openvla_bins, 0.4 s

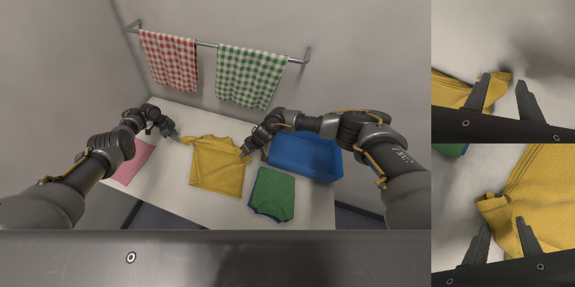R 152 55 821, -22 47 85, -83 37 -42, 38. L -217 -38 886, 39 51 77, -24 -75 62, 39. Base. Head 0 56. Camera 758, 0 -56 -83

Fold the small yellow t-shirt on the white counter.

132 115 99 135 112 102 88 121 115 95 140 132 139 97 128 128 128 128 128
